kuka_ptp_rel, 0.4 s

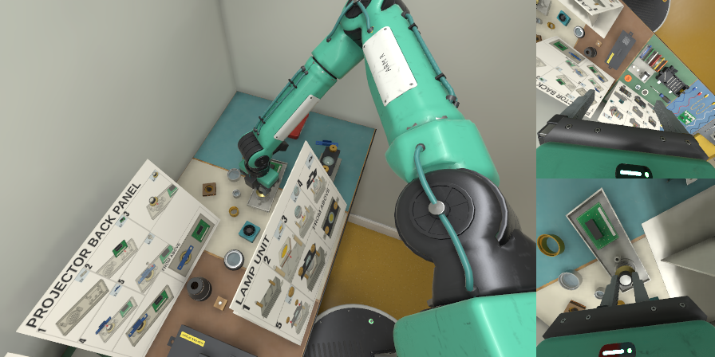R joints 49 94 -95 110 74 -46 -24, 317 -575 55, 0 0 -100, -72 70 0, 24. L joints 101 6 -80 83 -80 102 -100, 551 -82 473, 0 0 -100, 0 100 0, 110. Torso joints 809. Base. Camera 286 -143 853, 1 -50 -86, -99 8 -6

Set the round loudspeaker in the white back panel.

R: PTP_REL {A1 -1.25, A2 -1.75, A3 -0.83, A4 -1.70, A5 -1.00, A6 1.94, A7 1.07}
R: GRIP(0.0)
